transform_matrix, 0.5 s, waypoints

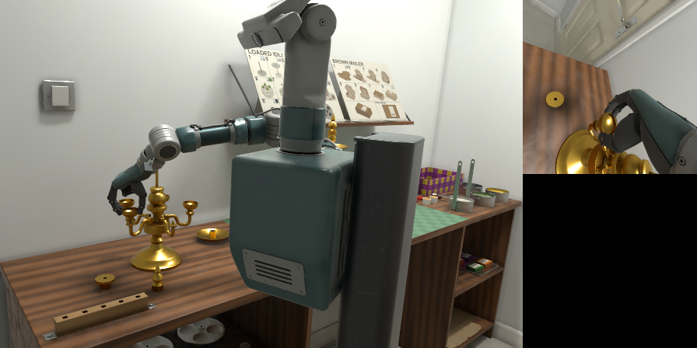R 611 -150 186, 12 -23 -97, 88 47 -1, 37, tips 15 21 124, 24 72 125, 6 73 125, -10 43 56, -22 42 51. Base. Camera -235 632 534, 48 -85 -21, -86 -50 5
matrix: -0.454 0.884 0.117 0.611 0.852 0.468 -0.232 -0.150 -0.260 -0.006 -0.966 0.186; gripper: 0.037; thumb: 0.015 0.021 0.124; index: 0.024 0.072 0.125; middle: 0.006 0.073 0.125; ring: -0.010 0.043 0.056; little: -0.022 0.042 0.051
base: 0.000 0.000 0.000

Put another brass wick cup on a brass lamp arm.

matrix: -0.454 0.883 0.117 0.611 0.852 0.468 -0.232 -0.151 -0.260 -0.005 -0.966 0.180; gripper: 0.022; thumb: 0.017 0.041 0.119; index: 0.023 0.061 0.123; middle: 0.006 0.062 0.122; little: -0.021 0.041 0.051
